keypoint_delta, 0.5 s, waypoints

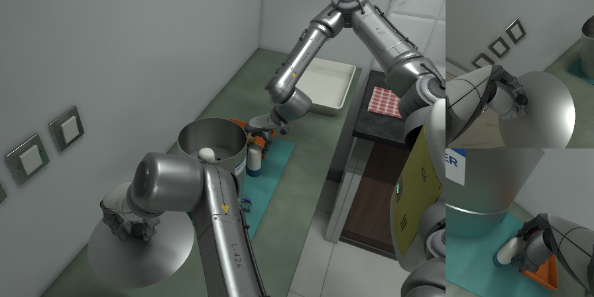R 119 799 929, 0 100 0, -92 0 40, 39, tips 14 24 134, 26 80 135, 7 78 134, -11 45 62. L -155 556 412, 0 100 0, 83 0 -56, 22, tips 15 -30 134, 25 -68 135, 7 -68 136, -11 -63 131. Base. Camera 1775, 0 65 76, 100 -1 0

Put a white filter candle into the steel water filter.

R500403500477500494521499507t503537487i497479495m499485495r499501498 L500499500488501509513500492t498482494i498511496m500507497r500499500 B500500500
